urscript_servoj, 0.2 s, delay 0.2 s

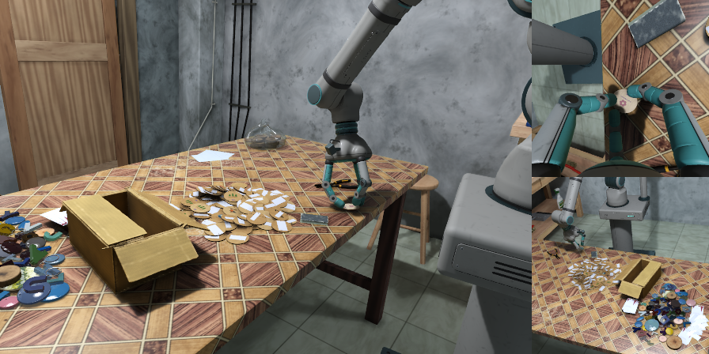R joints 20 24 27 94 7 55 11, 396 -183 26, -28 20 -94, 76 -55 -34, 31, tips 0 -17 172, 30 7 177, -29 3 176. Camera 136 779 412, 46 -83 -33, -86 -50 7
servoj([0.3543, 0.4102, 0.4718, 1.6342, 0.1153, 0.9667, 0.1943])
rq_move(212)
set_thumb([0.000, -0.017, 0.172])
set_index([0.030, 0.007, 0.177])
set_middle([-0.029, 0.003, 0.176])

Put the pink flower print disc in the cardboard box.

servoj([0.3580, 0.3844, 0.4506, 1.6321, 0.1100, 1.0159, 0.1983])
rq_move(229)
set_thumb([0.000, -0.020, 0.174])
set_index([0.011, 0.006, 0.170])
set_middle([-0.011, 0.007, 0.170])
